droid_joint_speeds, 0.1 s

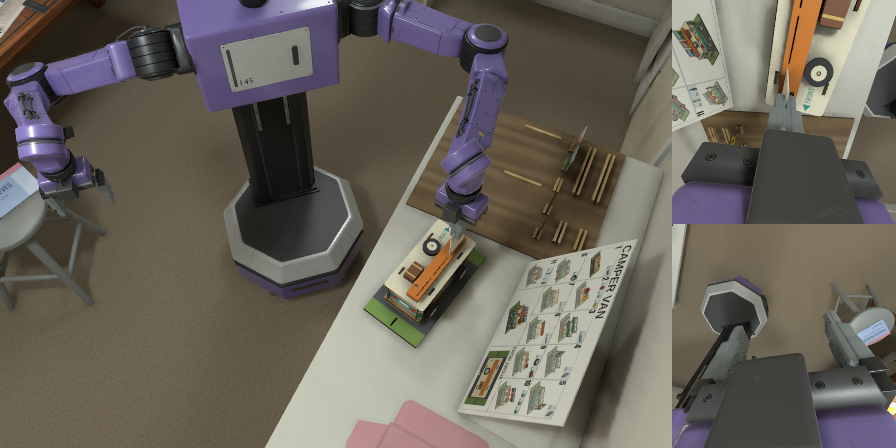R joints 135 108 68 124 -26 -152 82, 330 -460 231, 0 0 -100, 0 -100 0, 94. L joints 90 51 96 85 -62 -109 14, 599 296 188, 16 2 -99, -81 -57 -14, 0. Torso joints 739. Base. Camera 1124 -91 1298, -48 11 -87, 27 96 -3

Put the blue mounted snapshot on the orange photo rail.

[0.00, 0.00, 0.00, 0.00, 0.00, 0.00, 0.00, 0.00, 0.00, 0.01, -0.01, 0.04, 0.00, 0.01, 0.02, 1.00, 0.000, 0.000, 0.000, 0.00]
